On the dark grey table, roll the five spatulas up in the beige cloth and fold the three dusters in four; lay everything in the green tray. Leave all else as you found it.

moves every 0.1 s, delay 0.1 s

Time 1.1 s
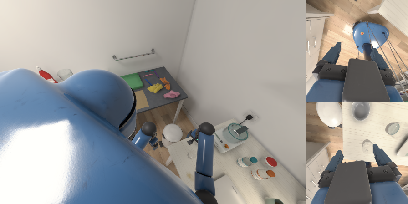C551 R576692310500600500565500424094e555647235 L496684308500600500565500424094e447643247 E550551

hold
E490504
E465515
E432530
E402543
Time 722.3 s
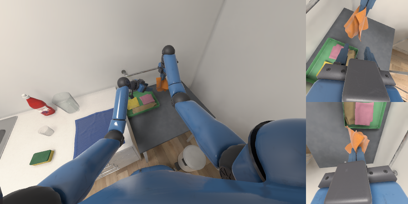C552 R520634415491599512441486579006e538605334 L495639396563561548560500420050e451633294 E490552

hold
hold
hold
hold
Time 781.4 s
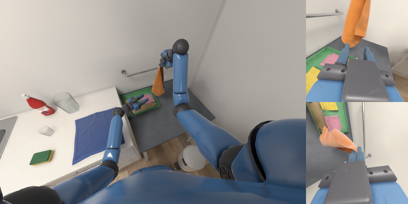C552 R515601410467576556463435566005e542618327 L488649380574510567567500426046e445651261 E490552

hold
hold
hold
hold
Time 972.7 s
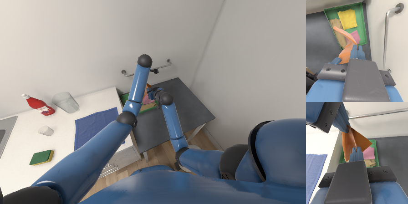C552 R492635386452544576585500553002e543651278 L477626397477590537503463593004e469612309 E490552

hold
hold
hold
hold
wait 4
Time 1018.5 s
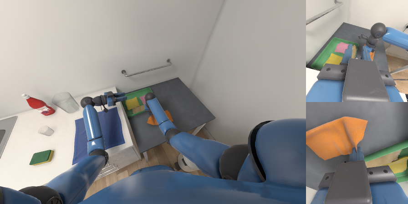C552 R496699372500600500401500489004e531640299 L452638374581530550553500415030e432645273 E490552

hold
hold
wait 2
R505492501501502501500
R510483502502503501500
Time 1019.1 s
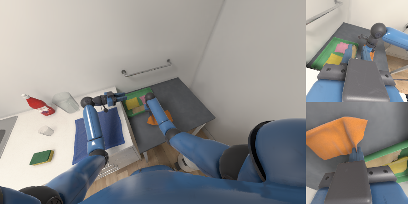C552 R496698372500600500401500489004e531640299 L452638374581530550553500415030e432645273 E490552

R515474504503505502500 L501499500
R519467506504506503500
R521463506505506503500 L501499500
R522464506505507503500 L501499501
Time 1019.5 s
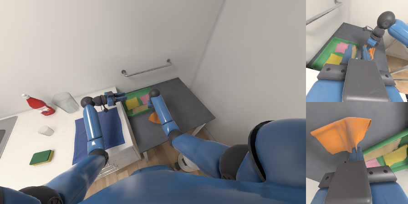C552 R503686374497600506400497496004e534642297 L452638374581530550553500415030e432645273 E490552

R519467507505509503500 L501498501500500501500
R516470508506510504500 L501498501
R514472508506512505500 L501498501501500501500
R513474507506513506500 L501498502501501502500
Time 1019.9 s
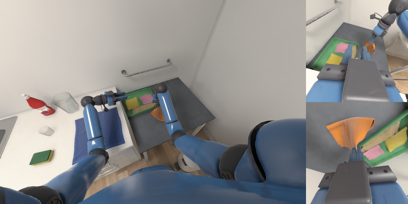C552 R512671377492598516401491510004e538643297 L453638374581531550553501415030e432645274 E490552

R512475508507513506500 L501497502
R511475508507513506500 L501497502500500501500
R512475508507514506500 L501498501500500502500
R511475508507514506500 L501498502
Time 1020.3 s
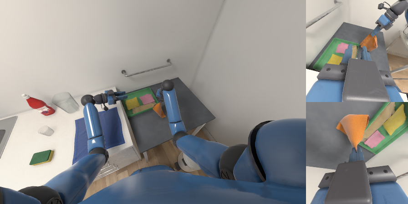C552 R517660380488595528406480528004e541644297 L453637375580533550552502415030e432644275 E490552

R508476509506514506500 L502497503501501502500
R504477510505514506500 L504496505501502503500
R500479511503514506500 L505495507500502503500
R496481512503514506500 L506495508500502503500
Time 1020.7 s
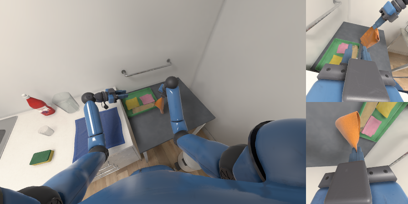C552 R520650385486591539416468545003e542643298 L454635377580535549550505414030e431643277 E490552

R495482512503515506500 L506495509501502504500
R495481511502515506500 L506494509501502504500
R495481511502515506500 L506494508501502504500
R494482512502515505500 L507494509501502504500
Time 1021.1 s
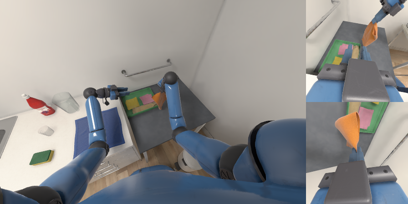C552 R518641390488588545431460561003e540640302 L457633381579539546547509412030e432641282 E490552

R490485516500515504500 L509494510501502505500
R485488521497515502500 L511494512501502506500
R481490524496515501500 L512494513501502506500
R480491523495514500500 L512494513501502506500
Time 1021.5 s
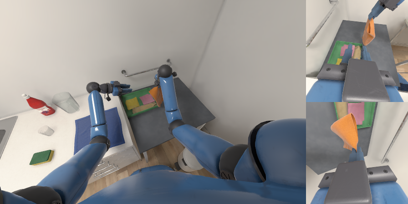C552 R512635398494589545449458575003e535634310 L461630386578545545543514411030e433637288 E490552

R484492518496512500500 L510495510501502505500
R488494513497508500500 L507496506501501503500
R494497506499504500500 L504498502
R499498501500502501500 L501498500500500501500
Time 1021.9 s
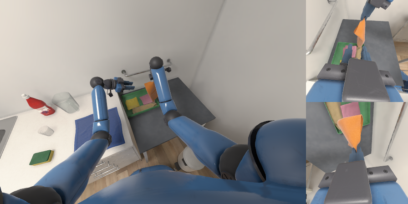C552 R506633405501591541461463585003e529624318 L465629390576549543540517410030e435633293 E490552

L500499499
hold
hold
hold
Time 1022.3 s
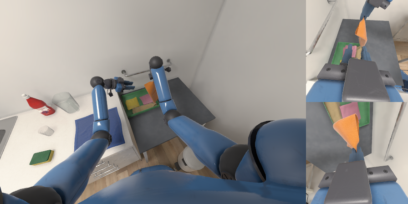C552 R506632406501591541463463585003e528623319 L465628390575550543540518410030e435633293 E490552

hold
hold
hold
hold
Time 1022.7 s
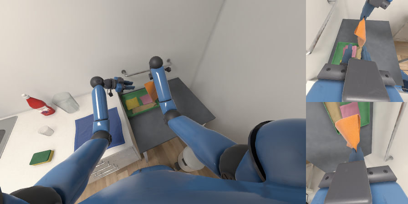C552 R506632405501591541463463585003e528623319 L465629390575550543540518410030e435633293 E490552

hold
hold
hold
hold
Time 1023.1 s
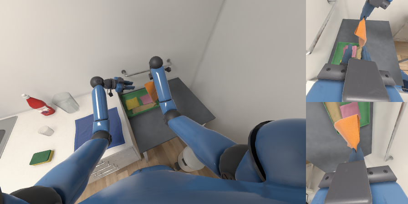C552 R506633405501591541462463585003e528623319 L465629390575550543540518410030e435633293 E490552

hold
hold
hold
hold
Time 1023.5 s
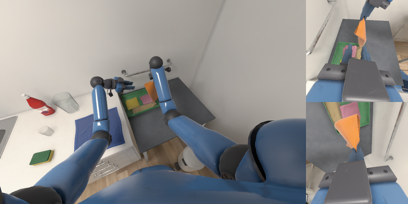C552 R506633405501591541462463585003e528623319 L465629390575550543540518410030e435633293 E490552

hold
hold
hold
hold
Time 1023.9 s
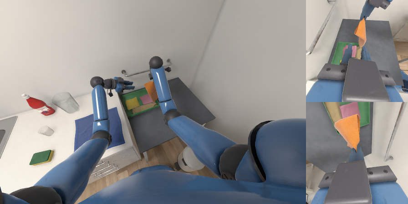C552 R506633405501591541462463585003e528623319 L465629390575550543540518410030e435633293 E490552

hold
hold
hold
hold
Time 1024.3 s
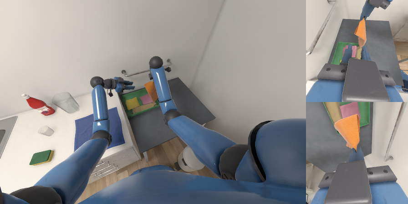C552 R506633405501591541462463585003e528623319 L465629390575550543540518410030e435633293 E490552

hold
hold
hold
hold
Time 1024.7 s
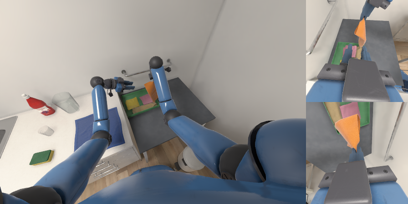C552 R506633405501591541462463585003e528623319 L465629390575550543540518410030e435633293 E490552

hold
hold
hold
hold
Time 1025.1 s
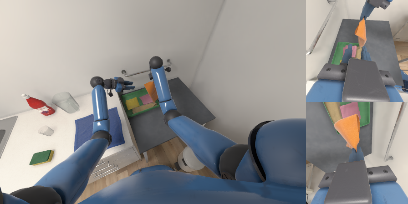C552 R506633405501591541462463585003e528623319 L465629390575550543540518410030e435633293 E490552

hold
hold
hold
hold
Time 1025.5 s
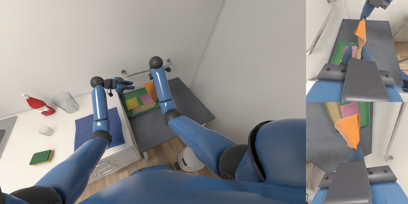C552 R506633405501591541462463585003e528623319 L465629390575550543540518410030e435633293 E490552

hold
hold
hold
hold
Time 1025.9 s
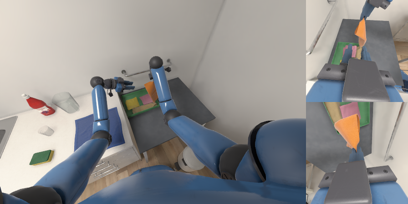C552 R506633405501591541462463585003e528623319 L465629390575550543540518410030e435633293 E490552

hold
hold
hold
hold
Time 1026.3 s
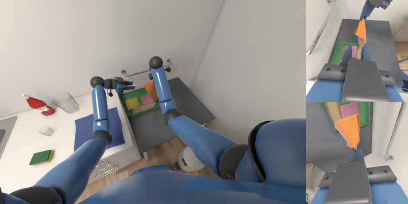C552 R506633405501591541462463585003e528623319 L465629390575550543540518410030e435633293 E490552

hold
hold
hold
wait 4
R500499500500499500500 L500500500500500499506
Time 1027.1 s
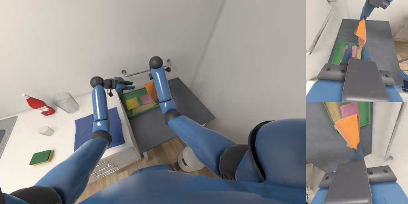C552 R506633405501591541462463585003e528623319 L465629390575550543540518410030e435633293 E490552

L500500500499500499500
R499500500500497500500 L501501499498500498500
R499500500500496500500 L501500498497500498500
R500500501500495500500 L501501498496500497500
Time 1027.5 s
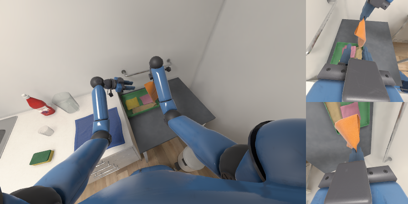C552 R506633406500591541459463583003e528623319 L466629390576549542541515410036e435633293 E490552

R499500501500493500500 L501501498495499496500
R499500501499492500500 L502502498494499495500
R499499501500492500500 L502502498493500495500
R498499502500491500500 L503502498493499495500
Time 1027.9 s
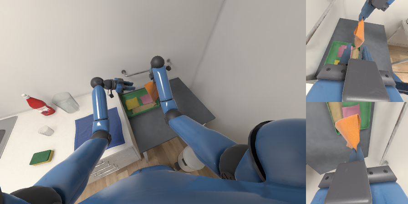C552 R505633406495592540450463579003e529623320 L466630389579547539542504409036e434633294 E490552

R498500502500490500500 L504503498493499494500
R498499502500489500500 L505503498492499493500
R498499502500488500500 L505502499492499494500
R498500502500488500500 L506502499491499494500
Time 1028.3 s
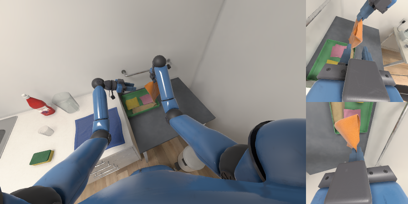C552 R504633407489592539438463570003e531623320 L468631388583544535543490410036e434632294 E490552

R498500502500488500500 L507503499491499493500
R498499502500488501500 L508503499491499493500
R498499501500488501500 L509503499491499493500
R498500501500488500500 L510503500492499493500
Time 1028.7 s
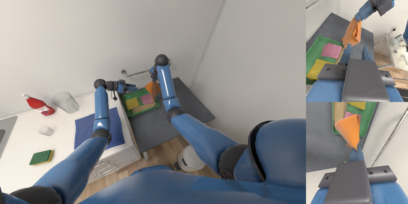C552 R503633408482592536427463557003e532622322 L471633388587540530542473414036e434632295 E490552

R498500502500488500500 L510503500492499493500
R498500502500488500500 L510502500492499494500
R498499501500489500500 L509502501492499494500
R499499501500490500500 L509502501493500494500
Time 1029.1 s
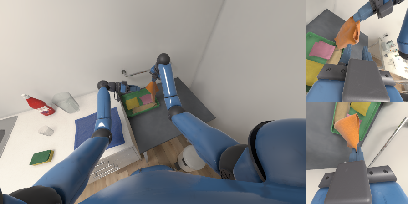C552 R503633409476592532418463543003e534620324 L476634388590534527540458419036e436632296 E490552

R499499501501491500500 L509503500494500495500
R499500501501492500500 L509502500494499496500
R499500501500493500500 L508501500494499496500
R499500501500494500500 L507501501496499496500
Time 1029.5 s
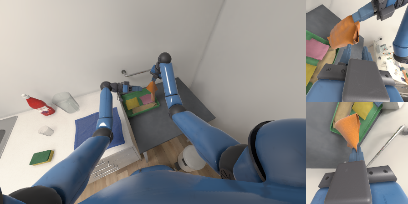C552 R502633410472591529413463532003e535619325 L480635389592530524537447424036e437631296 E490552

R499500501500495500500 L506501501497500497500
R499499500500496500500 L504501500497500498500
R499499500500497500500 L502500500
hold
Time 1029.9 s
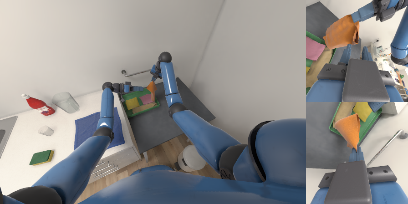C552 R502633410470592527411463526003e535617326 L482636389593527523535442427036e437631297 E490552

hold
hold
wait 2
L503501501
L507502502
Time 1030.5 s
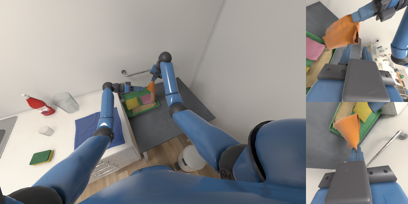C552 R502633410470592526411463526003e535617326 L482636389593527523535442427036e438631297 E490552

L511503504
L514503505
L517504505
L517505505
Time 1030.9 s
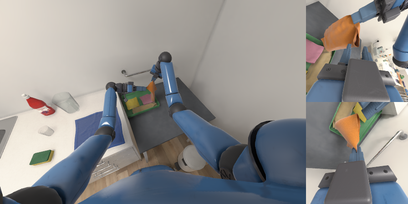C552 R502633410470592526411463526003e535617326 L487637391593527523535442426036e440630298 E490552

L517505505
L515504504
L512503502
L509502501
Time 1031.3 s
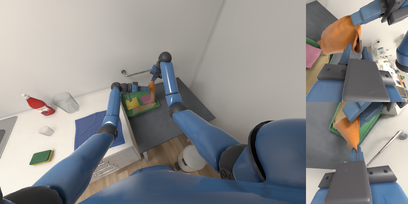C552 R502633410470592526411463526003e535617326 L494639393593527523535442427036e443628300 E490552

L505500501
L502500501
hold
hold
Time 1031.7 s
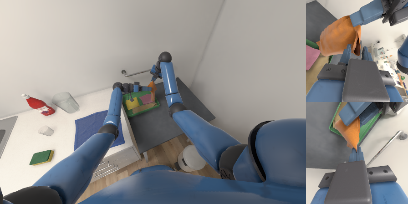C552 R502633410470592526411463526003e535617326 L496640394593527523535442427036e444628300 E490552

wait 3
L501499499
hold
L500499499
hold
hold
L500500500500500500464
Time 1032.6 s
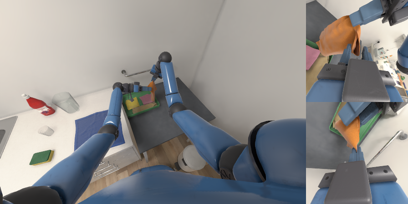C552 R502633410470592526411463526003e535617326 L496640393593527523535442427036e444628300 E490552

hold
hold
hold
hold
hold
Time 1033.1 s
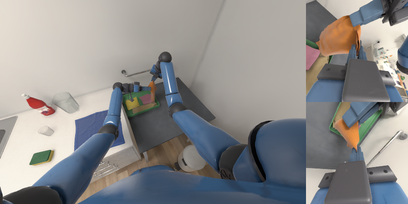C552 R502633410470592526411463526003e535617326 L496640393593527523535442427009e444628300 E490552

hold
hold
hold
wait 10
R500499500500501500500 L500499500501500501500
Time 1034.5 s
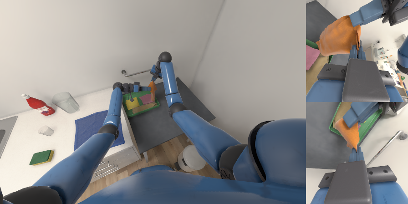C552 R502633410470592526411463526003e535617326 L496640394593527523535442427007e444628300 E490552

R500499500500502500500 L499499500501500502500
R500499500500502501500 L498499500501501503500
R500500499500503501500 L498498500502501503500
R501500500500504501500 L498497500502501504500
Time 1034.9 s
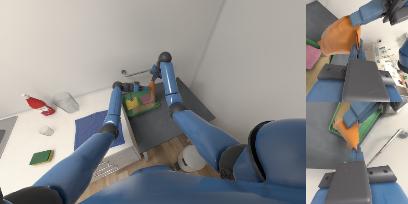C552 R502633410470591527412462529003e535617326 L496640394592530523537444425007e444628300 E490552

R500499500500504501500 L497498500503501505500
R500499500500505501500 L497498500503501506500
R500499500500505502500 L496497501503501506500
R500500500499506502500 L496496501503501507500
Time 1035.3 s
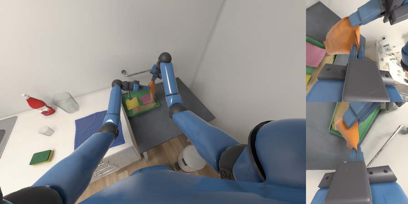C552 R502633410470591529415461535003e535618325 L495639394590536523540451423007e444627301 E490552

R501500500499507502500 L495497501504502508500
R500500500499507502500 L496497501504502508500
R500499500500507502500 L496496502504502508500
R500499500500507502500 L495496502505502508500
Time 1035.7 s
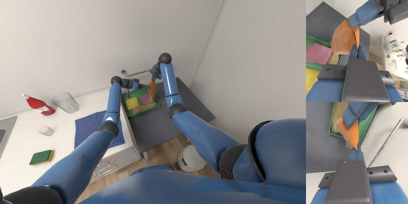C552 R502633411470590531420459544003e535619325 L493637395586545524543460419007e444626302 E490552

R500500500499508502500 L495495503505501509500
R500500500499509502500 L495495503504501509500
R501499500499509502500 L495495503504502509500
R501499501500508502500 L495495504505502509500
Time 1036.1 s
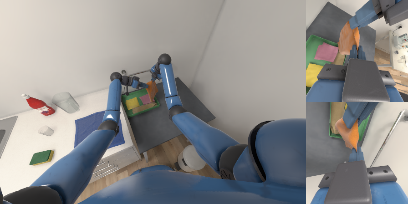C552 R502633411472590533428457554003e535620324 L490636396580555525546472416007e445624304 E490552

R501499501500508502500 L495495504505502509500
R501500500499509502500 L495495504505502509500
R501500500499509502500 L495494504505502509500
R500500501500509502500 L495494504505502510500
